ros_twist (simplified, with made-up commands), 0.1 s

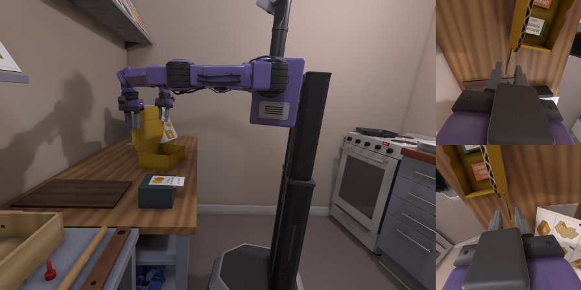R 648 -199 213, 0 14 -99, 100 0 0, 30. L 645 113 213, 0 -14 -99, -100 -1 0, 29. Base. Camera 109 967 377, 16 -96 -23, -98 -18 7

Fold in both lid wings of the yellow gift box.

right_twist: {linear: {x: 0.002, y: 0.001, z: -0.027}, angular: {x: 0.00, y: 0.00, z: 0.00}}
right_gripper: {position: 0.030}
left_twist: {linear: {x: -0.004, y: -0.003, z: -0.029}, angular: {x: 0.03, y: -0.02, z: -0.01}}
left_gripper: {position: 0.029}
cmd_vel: {linear: {x: 0.000, y: 0.000}, angular: {z: 0.00}}
